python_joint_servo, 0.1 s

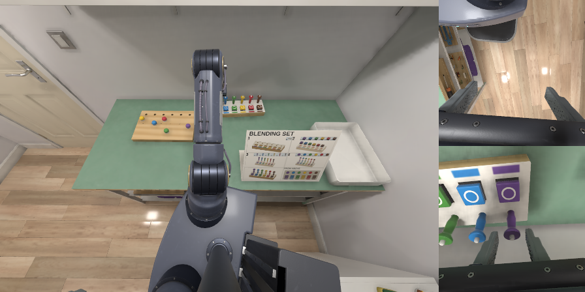R joints 70 40 -12 75 17 20 -20, 202 -806 906, 14 -44 -88, 95 32 0, 43. L joints -7 -8 7 127 -20 67 23, 278 208 1109, 0 0 -100, 0 100 0, 110. Torso joints 591. Base. Head -75 60. Camera -12 -66 1588, 13 -48 -87, -97 -26 0
right.servo_j([1.223, 0.690, -0.211, 1.303, 0.303, 0.343, -0.350])
right.gripper.move(0.043)
left.servo_j([-0.127, -0.140, 0.119, 2.224, -0.350, 1.168, 0.400])
left.gripper.move(0.110)
torso.move(0.591)
base.move(0.000, 0.000, 0.000)
head.move(-1.309, 1.045)

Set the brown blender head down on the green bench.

right.servo_j([1.230, 0.719, -0.205, 1.277, 0.306, 0.338, -0.351])
left.servo_j([-0.126, -0.140, 0.118, 2.224, -0.351, 1.167, 0.399])
